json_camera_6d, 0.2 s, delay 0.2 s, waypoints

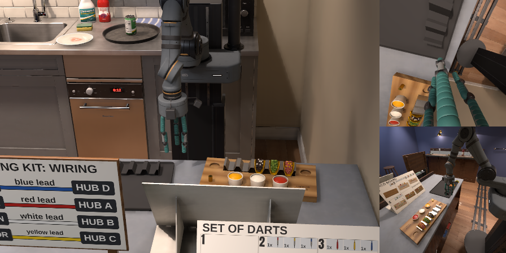R -50 71 1870, 5 88 47, -81 -24 53, 56. Base. Camera 1917, -3 -88 -48
{"arm": {"position": [-0.050, 0.071, 1.870], "rotation": [-0.581, 0.407, -0.704, -0.812, -0.240, 0.532], "gripper": 0.056}, "base": [0.000, 0.000, 0.000]}

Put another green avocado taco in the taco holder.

{"arm": {"position": [-0.151, 0.072, 1.881], "rotation": [-0.577, 0.408, -0.708, -0.816, -0.246, 0.523], "gripper": 0.056}, "base": [0.000, 0.000, 0.000]}
